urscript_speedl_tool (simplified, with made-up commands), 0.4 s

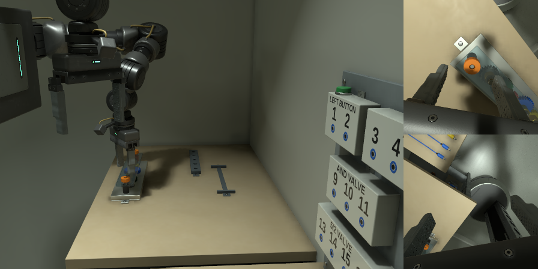R -198 161 671, 0 100 0, -64 0 -77, 110. L -234 409 1107, 0 100 0, -59 0 81, 65. Base. Camera 517, 0 27 96, 100 0 0

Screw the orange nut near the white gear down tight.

right: speedl(in_tool([0.000, 0.000, 0.000, 0.00, 0.00, 0.00]), a=5)
right: rq_move(0)
left: speedl(in_tool([-0.039, -0.028, -0.132, 0.01, 0.00, 0.00]), a=5)
left: rq_move(0)
set_base([0.000, 0.000, 0.000])
